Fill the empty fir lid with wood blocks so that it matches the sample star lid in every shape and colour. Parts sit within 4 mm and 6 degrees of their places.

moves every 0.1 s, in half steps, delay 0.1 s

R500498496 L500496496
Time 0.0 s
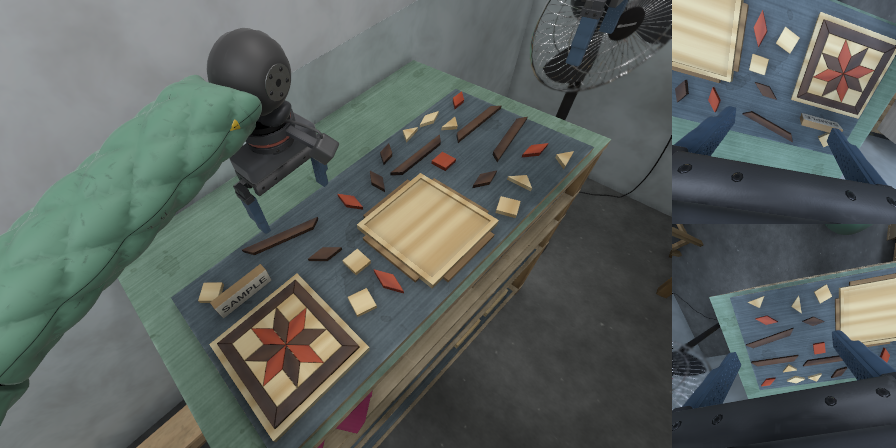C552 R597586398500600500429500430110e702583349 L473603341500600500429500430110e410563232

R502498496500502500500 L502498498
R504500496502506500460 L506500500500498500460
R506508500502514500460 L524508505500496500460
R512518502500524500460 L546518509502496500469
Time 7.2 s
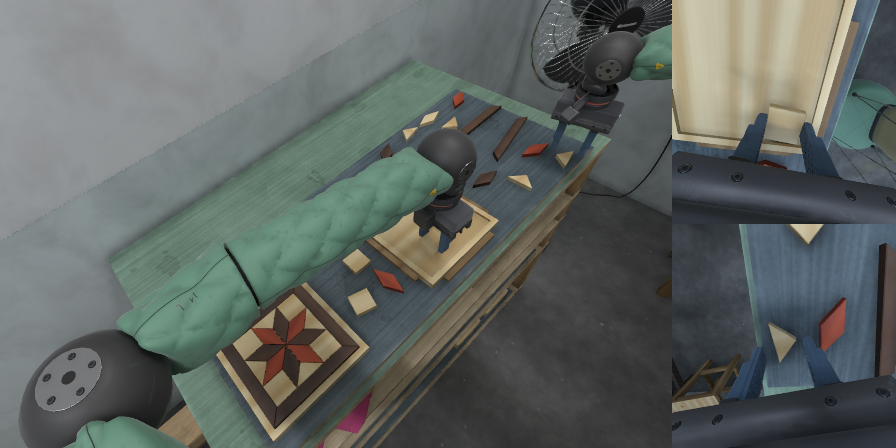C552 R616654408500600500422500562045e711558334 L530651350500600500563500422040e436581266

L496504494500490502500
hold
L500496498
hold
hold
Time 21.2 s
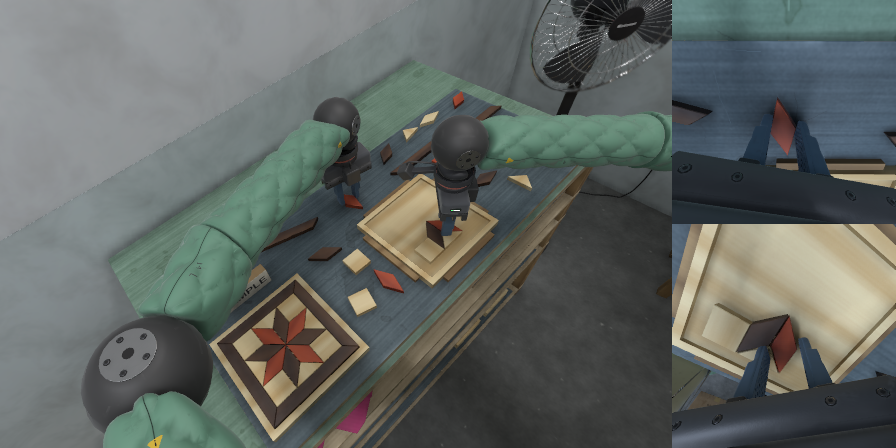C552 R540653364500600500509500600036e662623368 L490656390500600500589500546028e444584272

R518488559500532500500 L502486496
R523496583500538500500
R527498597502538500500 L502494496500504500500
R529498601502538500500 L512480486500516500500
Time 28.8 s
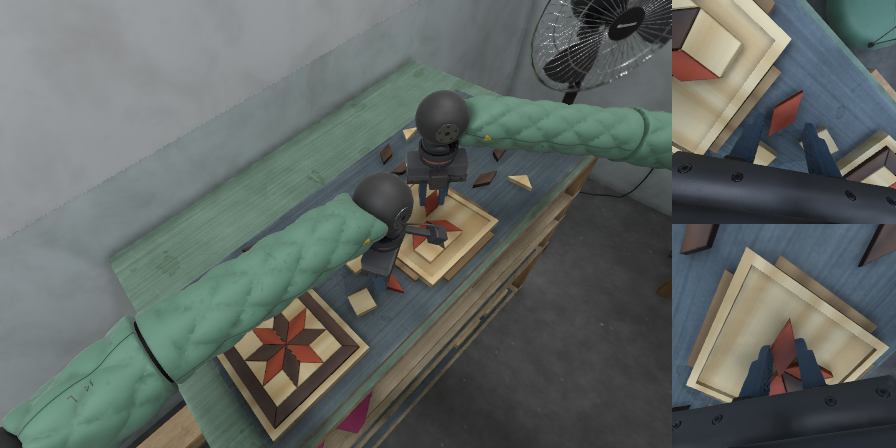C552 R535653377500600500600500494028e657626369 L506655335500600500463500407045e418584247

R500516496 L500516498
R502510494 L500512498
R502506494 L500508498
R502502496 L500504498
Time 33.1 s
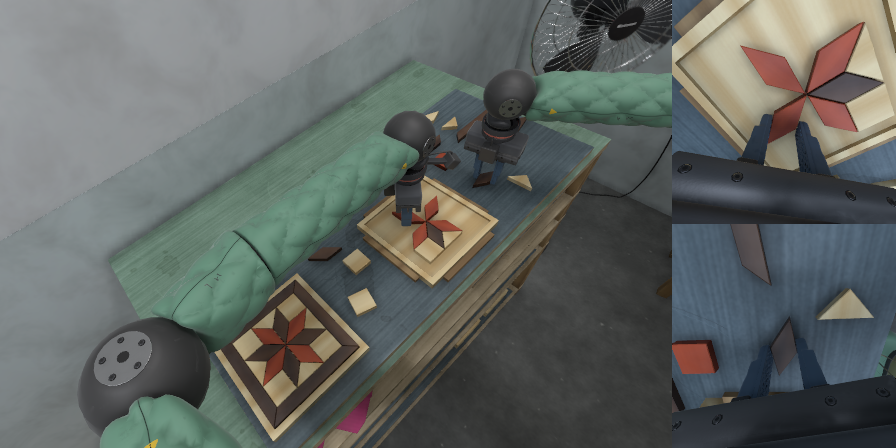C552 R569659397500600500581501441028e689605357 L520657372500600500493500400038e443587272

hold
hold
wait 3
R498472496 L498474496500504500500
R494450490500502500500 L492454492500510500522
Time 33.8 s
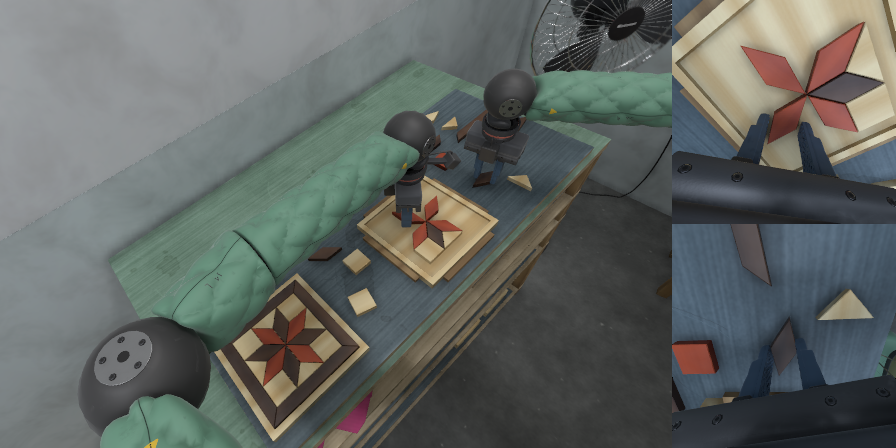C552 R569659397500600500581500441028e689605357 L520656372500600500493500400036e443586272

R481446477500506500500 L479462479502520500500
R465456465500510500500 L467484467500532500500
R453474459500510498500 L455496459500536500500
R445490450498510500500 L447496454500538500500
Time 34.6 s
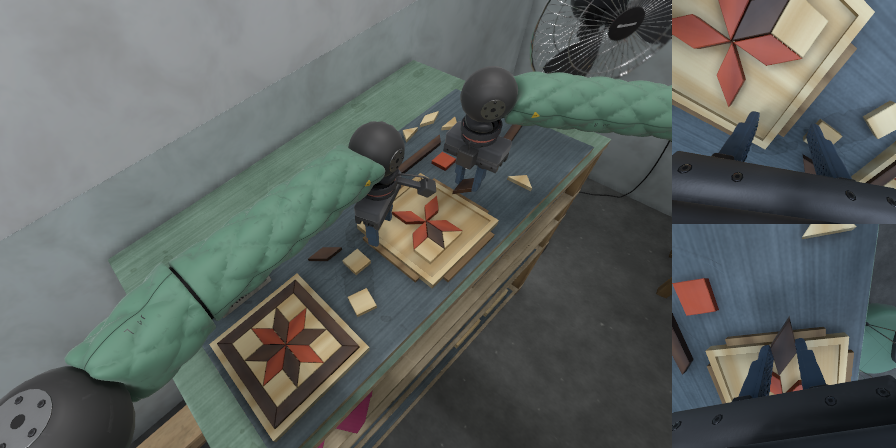C552 R551648381500600500573500431028e672618365 L503650357500600501448501415058e425583255

R453506453500510500500 L453508457500536500500e467506463
R461512463500510500500e456532513 L461518465500536500500
R477512477500508500500 L479516477500528500500
R488510486500506500500 L488510488500520500500
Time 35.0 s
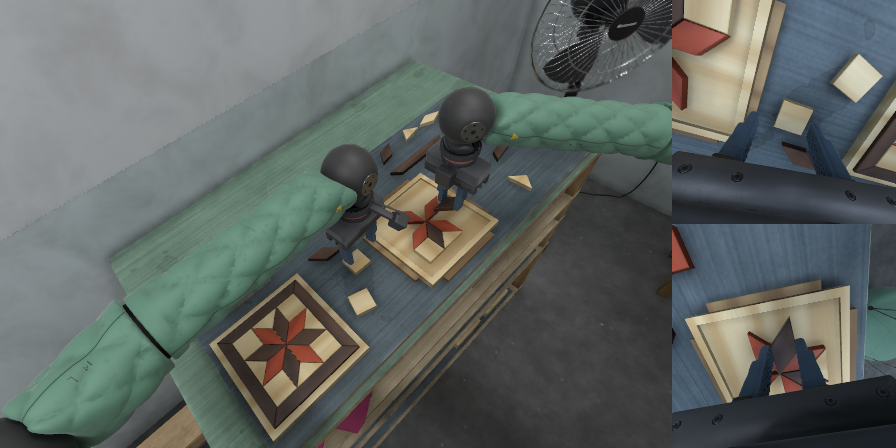C552 R543650372500600501568500426028e665624367 L494653349500600500429500430058e419583248

R496504492 L496504494
hold
L500496496500500500500
hold
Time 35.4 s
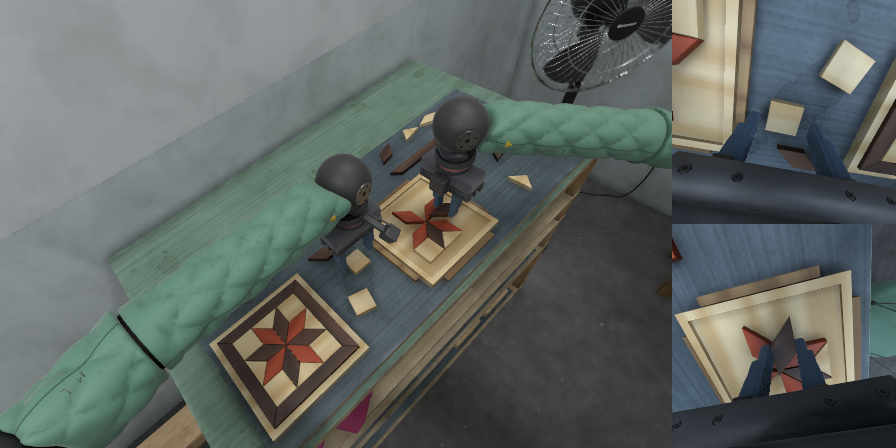C552 R541652371500600500566500425028e663625367 L492655348500600500423500436058e417584246

R498498496 L500498498
R498506496 L500504498
R500514498498500502500 L500512498
R498512498 L500514498
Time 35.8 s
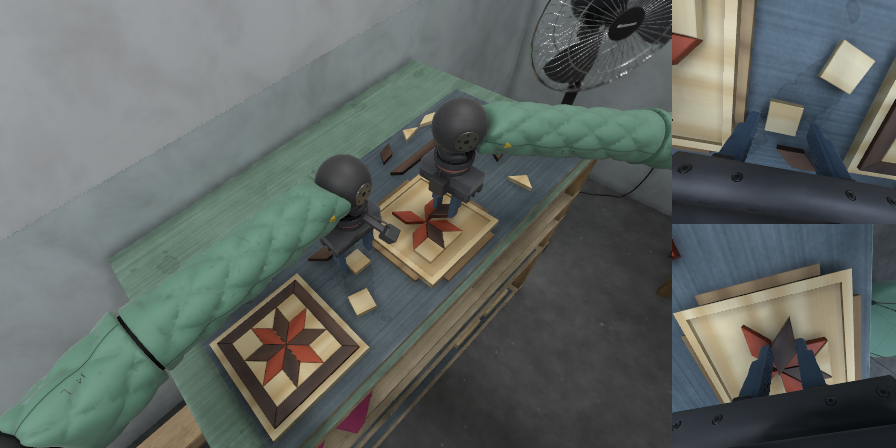C552 R541653371500600500566500425028e664626367 L492656347500600500423500436058e417585246

R496506496500500500500 L500512498
R494502496 L500508496
R496500496 L500504496
hold
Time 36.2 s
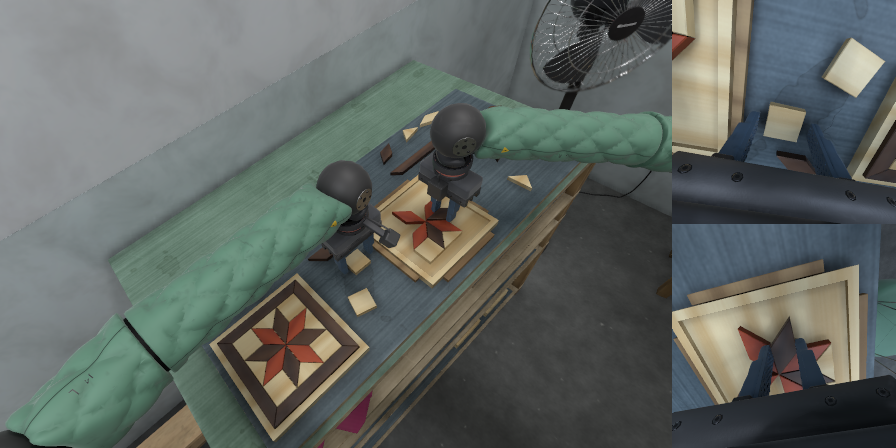C552 R540655370500600500566500425028e663626367 L492659348500600500423500436058e417587246

hold
R500498498500500500510 L500496498498500500473
R500498498500500500508
hold
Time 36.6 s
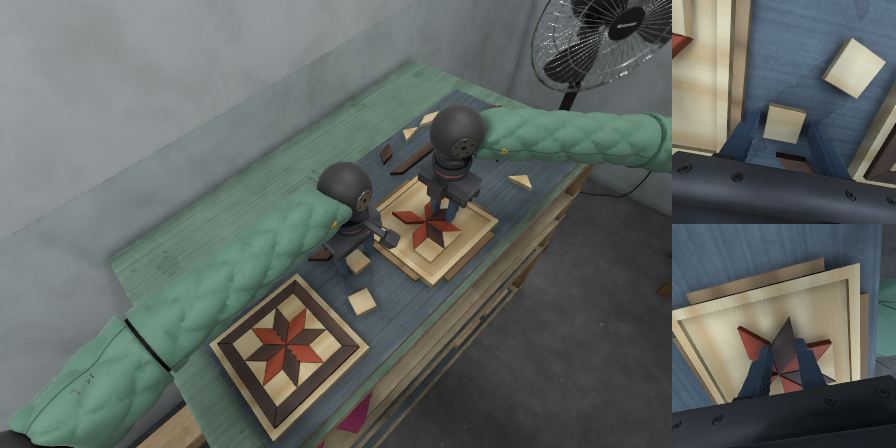C552 R540656370500600499566500425030e663627367 L492659348500600499423500436043e418587247

L500498496
hold
hold
R500476502 L504474498
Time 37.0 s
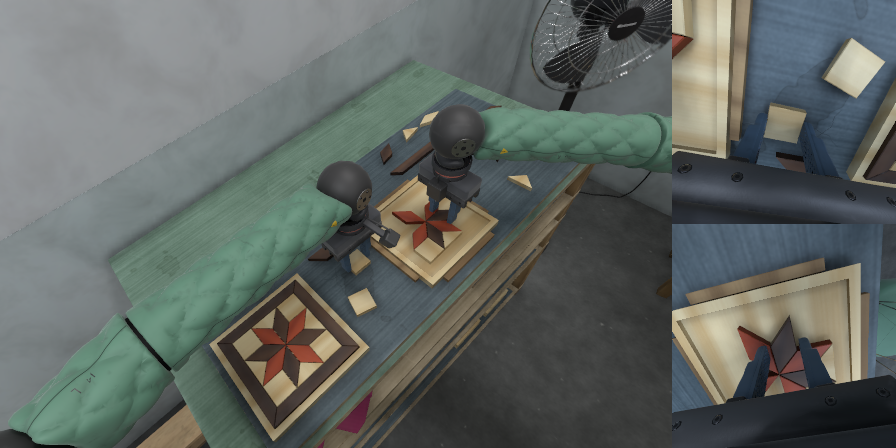C552 R540656370500600499566500425036e663627367 L492659347500600499423500436040e418587247

R500460510500498500509 L510452500
R497470532500496500500 L528444507
R492490556500494500500 L548454513
R489496582502494500500 L565472518
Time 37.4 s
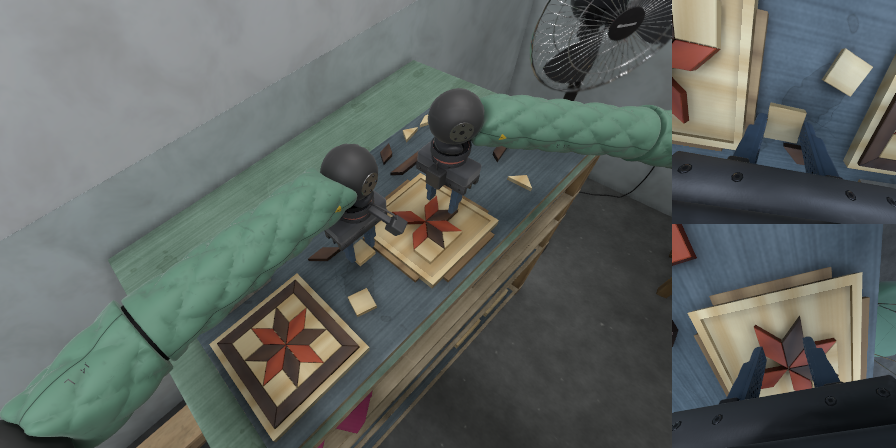C552 R539651378500600499568500427045e661625368 L498649349500600499423500436040e421582251

R489498594502494500500 L573490522
R487496600500494500500 L577496522502498500500
R487496598500494500500 L577496522
R487496598502494500500 L577496520
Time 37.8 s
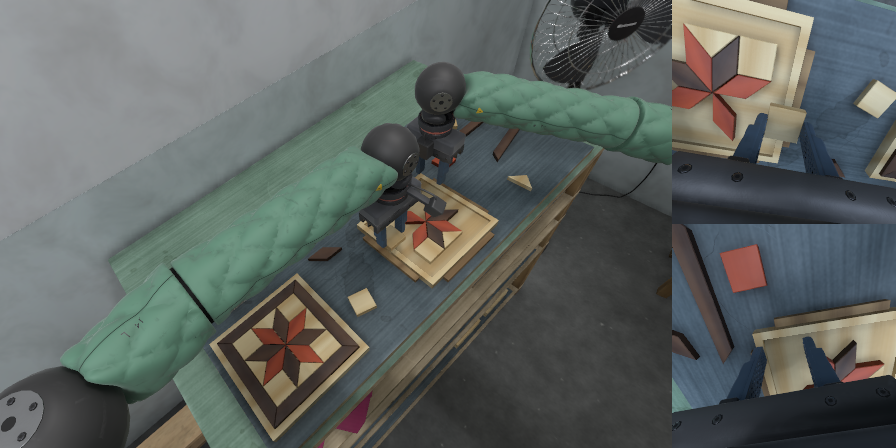C552 R536651400500600499571499430045e655626370 L515648355500600500424500436040e431582261

R489496598502494500500 L579496520
R489496600502494500500 L579496522
R487496598502494500500 L579496522500498500500
R487496600504494500500 L579498520
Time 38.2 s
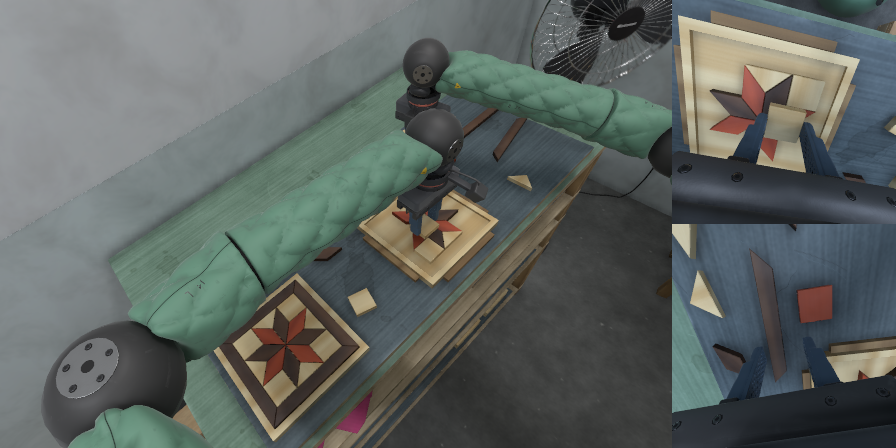C552 R533651423500600498574499433045e645626373 L533648361500600499424499435040e444582272

R487496594504494500500 L573498520
R489504584502494500500 L565504518
R492514566502494500500 L554512514502498500500
R495516542502494500500 L536514507
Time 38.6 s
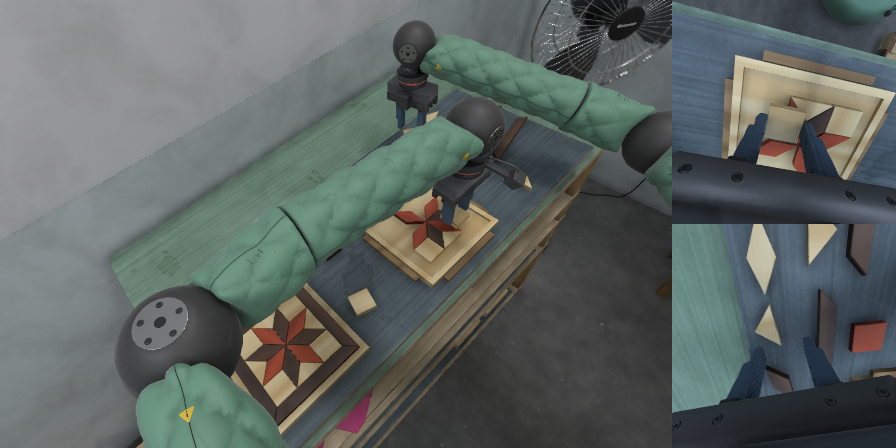C552 R531653441500600499577499437045e636625376 L547650365500600499425499434040e455583279

R495510520 L518508503
R498502508 L508502498
hold
R500496496502500500500
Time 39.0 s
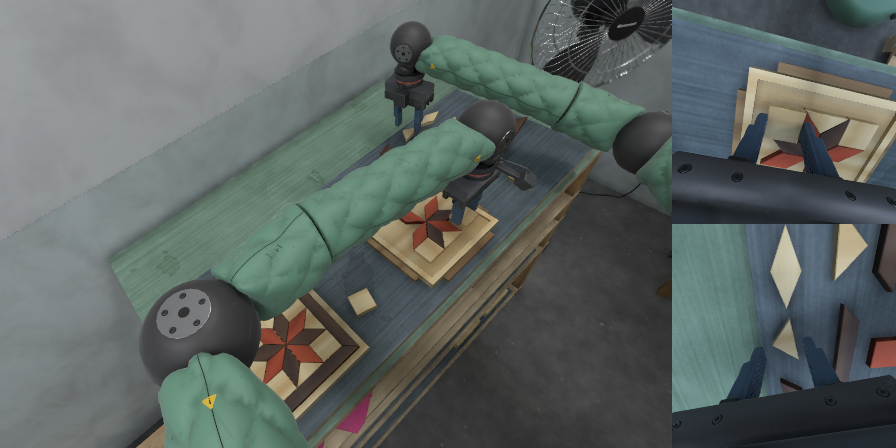C552 R531655445500600499578500438045e634625376 L549652366500600500425500434040e457584280

hold
L500498498
R500504500 L500506498
R500510500502500500500 L500514498
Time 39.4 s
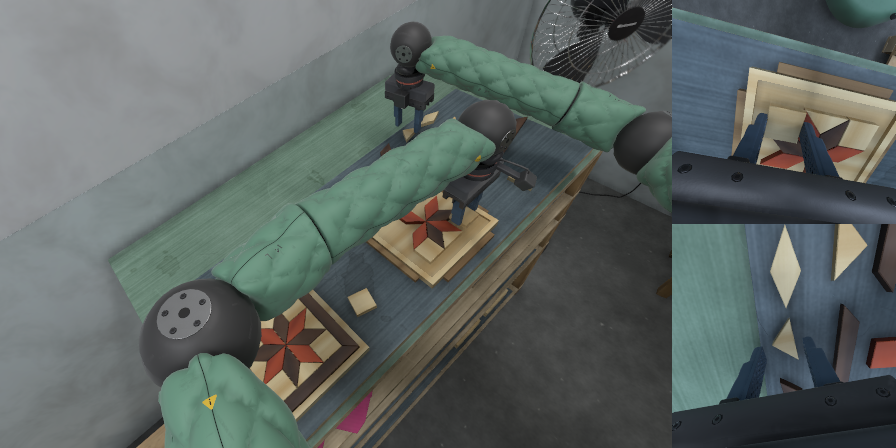C552 R531655445500600500578500438045e634625376 L550652366500600500425500434040e457585281

R500512498 L496512498
R500510498 L494506498
R500506496 L494504498
R500502496 L498502498
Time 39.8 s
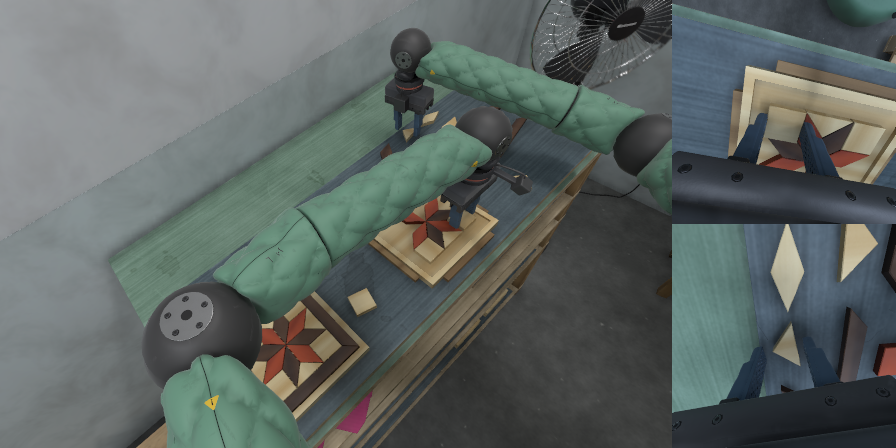C552 R531659445500600500578500438045e635626376 L549655366500600500425500434040e456586280

L500500496
hold
hold
R500496498500500500474 L500496498500500500510
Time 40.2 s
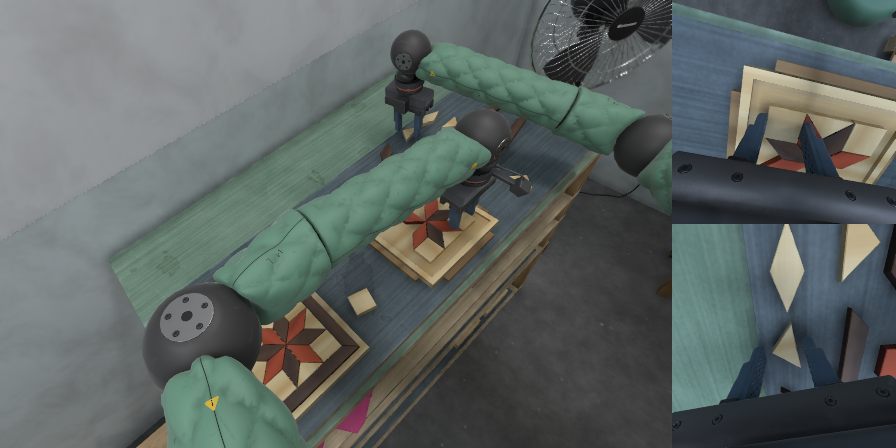C552 R531659445500600500578500438045e635626376 L549656366500600500425500434040e456586280

L500496498500500500508
R500496496
hold
hold
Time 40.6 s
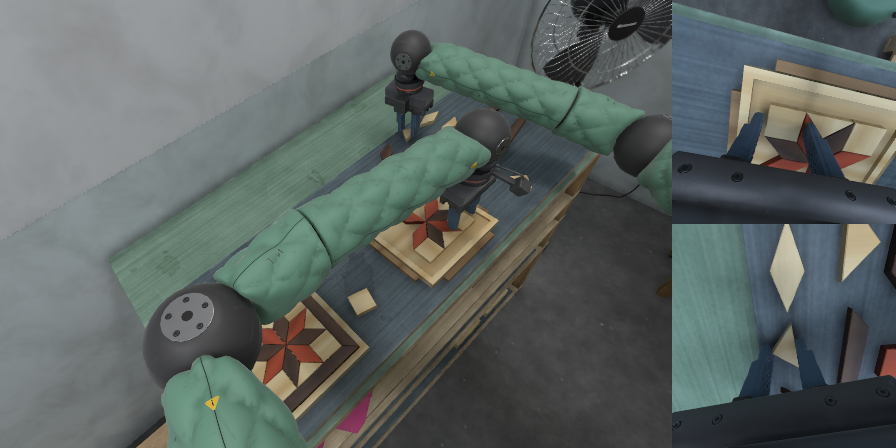C552 R531659445500600500578500438028e635626376 L549656366500600500425500434048e457586280

hold
R500472494500496500500 L496478496500498500500
R502450488500490500500 L490460496500494500497
R505446472502478500500 L472468493502488500500
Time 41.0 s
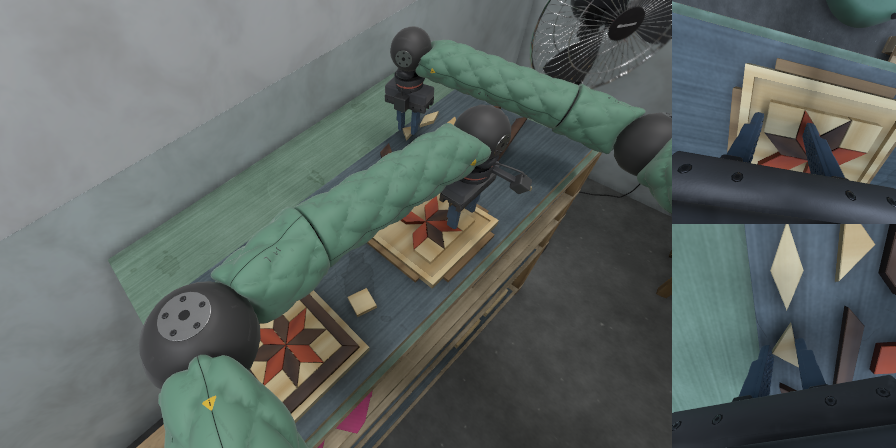C552 R531656444500600500580500440028e635626376 L548653366500600499426499433045e456585280

R507454456500468500500 L454486489500482500500
R508472440500464500500 L436496486500480500500
R508490432500464500500 L428498486500480500500
R512498428498462500500 L424498486500480500500
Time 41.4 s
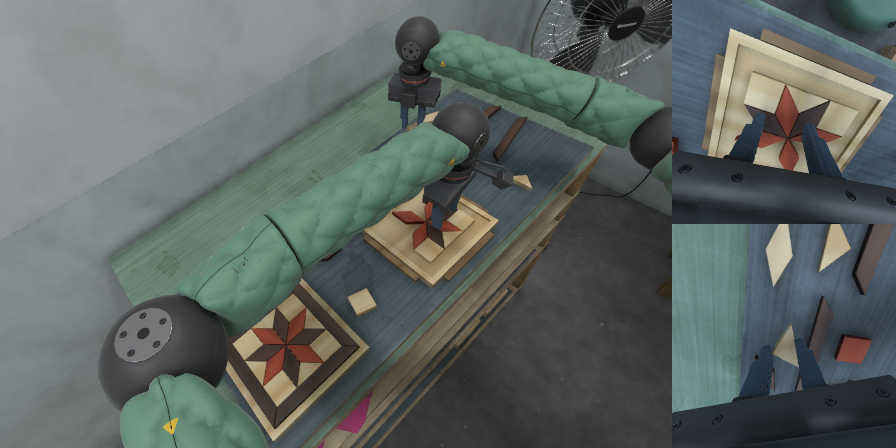C552 R533648434500600501592501461028e640622376 L537650364500600500435500424045e449583276

R512496426498462500500 L424498486500480500500
R512496426498464500500 L424496486500480500500
R512496428498464500500 L426496484500480500500
R510498428498464500500 L424498484500480500500
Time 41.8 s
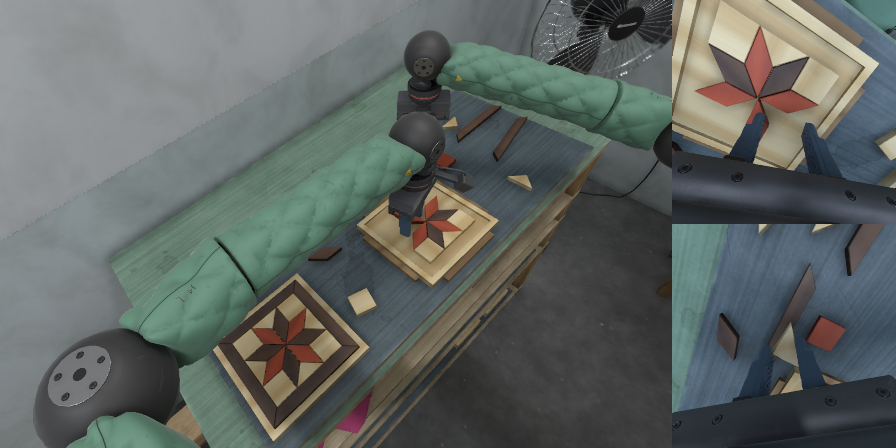C552 R536648417500600501600500492028e651621373 L518650361500600500449500414045e436583265

R512498426500462500500 L422498484500480500500
R512496426500462500500 L422498486500480500500e467500469
R512496426498464500500 L426496486500480500500
R512496426498464500500 L424496484500480500500
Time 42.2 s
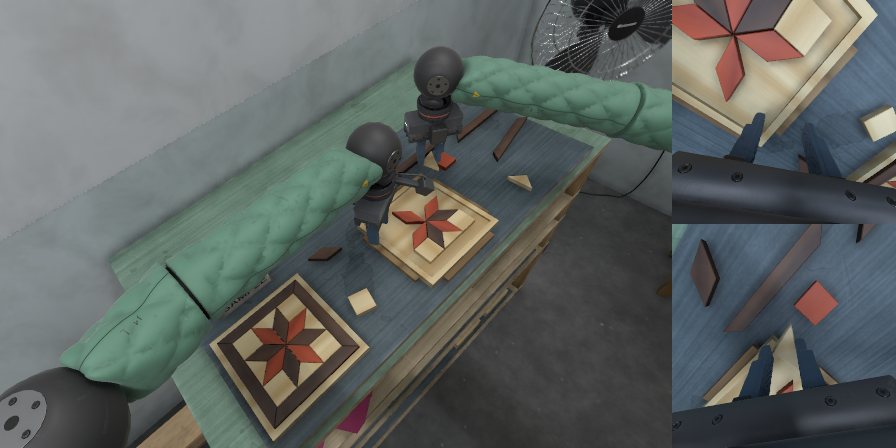C552 R538648401500600500598500521028e658619371 L501650358500600500464500407045e426581256

R510496428500464500500 L424498484500480500500
R510496428500462500500 L422498486500480500500
R512498428498462500500 L424498486500480500500
R510504438498464500500 L436508486500480500500
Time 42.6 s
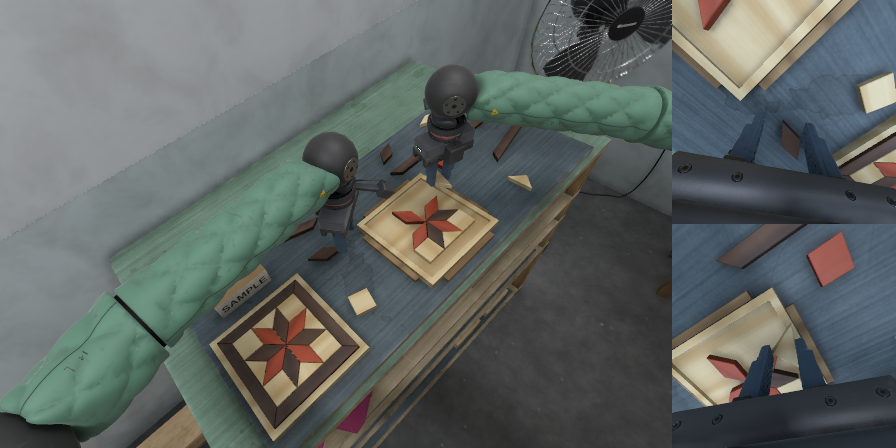C552 R541649385499600500588500548028e664618369 L484651355500600500478500402045e418582247

R510510450500466500500 L450518488500480502500
R505512466500472500500 L468518493500484502500
R503510482498480500500 L482510495500490500500
R500504490
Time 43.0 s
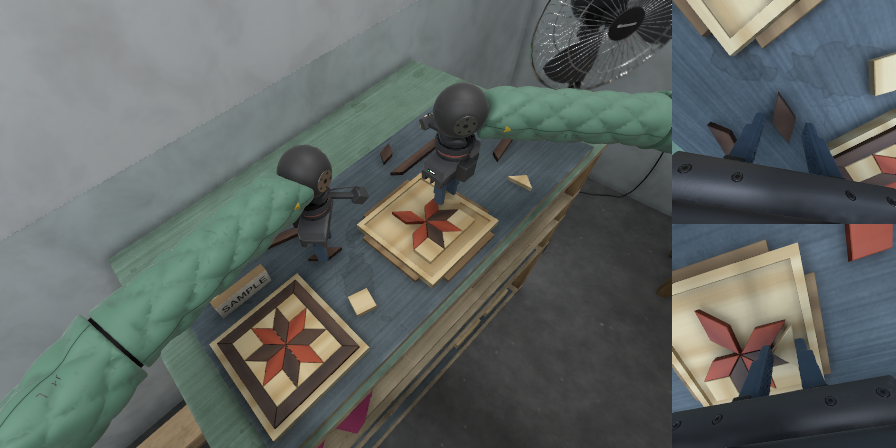C552 R542652378500600500576501565028e666618368 L476654354500600500490500401045e415584243

R500498494500498500500 L498498498500498500500
hold
hold
R500506498 L500504496
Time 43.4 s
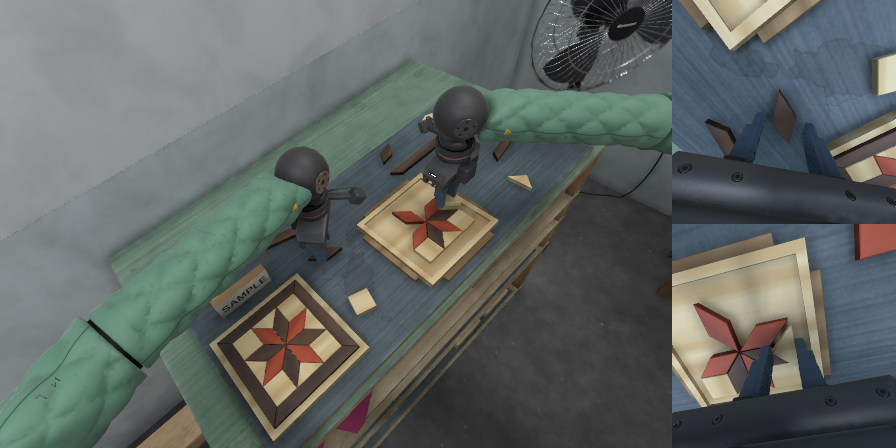C552 R542652377500600499575501566028e666618368 L476655354500600500491500400045e415584243

R500516500502500500500 L500512496502500500500
R498512498 L500516498
R496504494 L500512498
R496502492 L500508496
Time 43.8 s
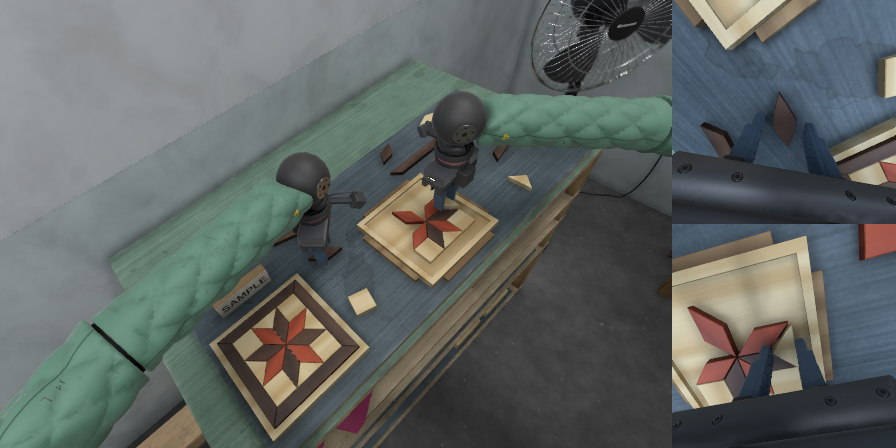C552 R542655377500600500575500566028e666618368 L476658354500600500491500400045e415585243

R498502494 L500504496
hold
R500498498
R500498498500500500510 L500496498500500500473
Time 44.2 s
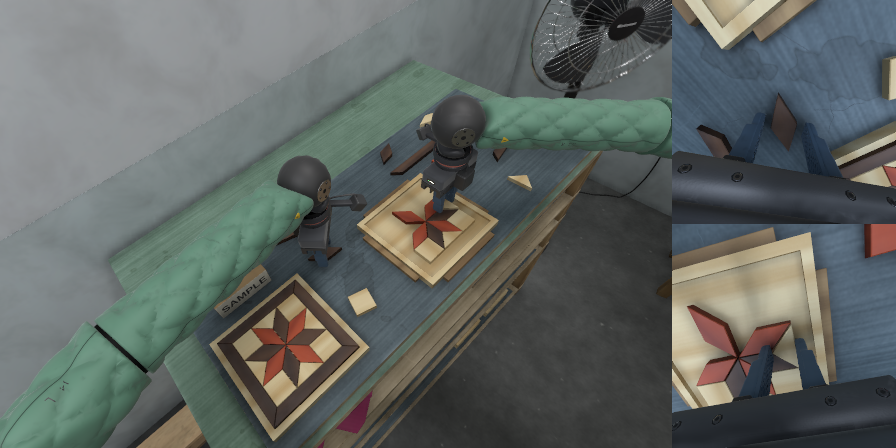C552 R541655377500600500575500566028e666619368 L476659354500600500491500400045e415586243

R500498498500500500508
hold
hold
hold
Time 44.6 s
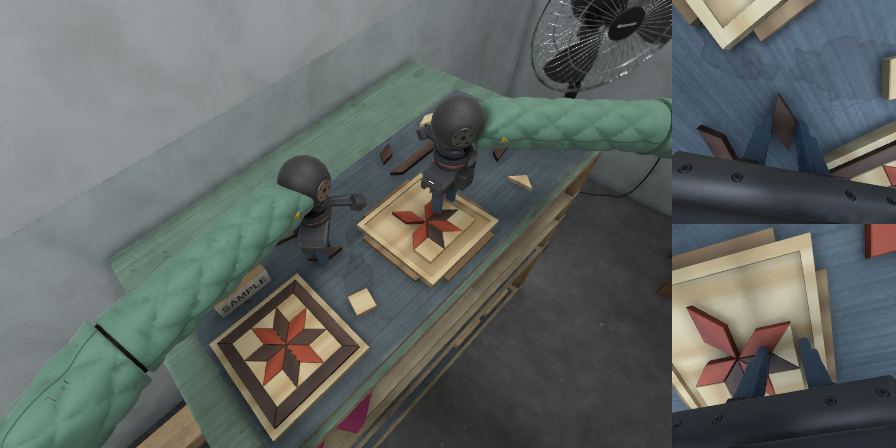C552 R541656377500600500575500566036e666619368 L476659354500600500491500400028e415586243

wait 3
R504476498 L504474498
R512460500500500500509 L512452500
R534468509 L532444503
R557488518 L554454508
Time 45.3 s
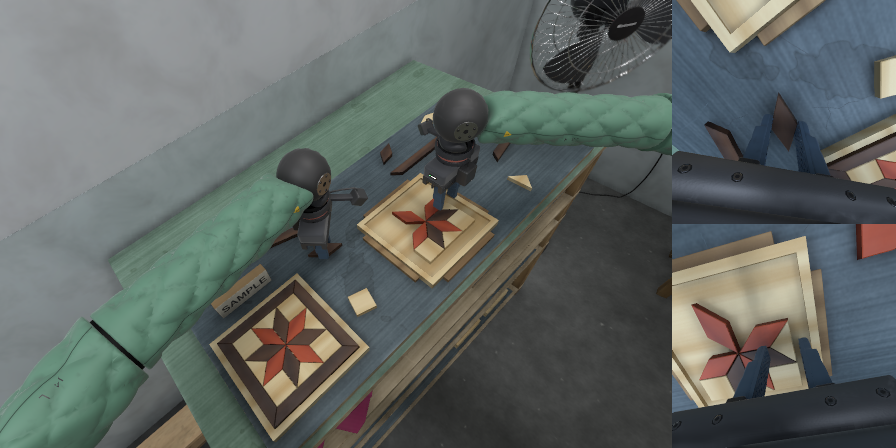C552 R543651378499600500575500566036e669616367 L478653354500600500491500400028e416582245

R577496524500498500500 L572472514
R589498529 L584490517500498500500
R593496529500498500500 L590498517
R593496529 L588498517
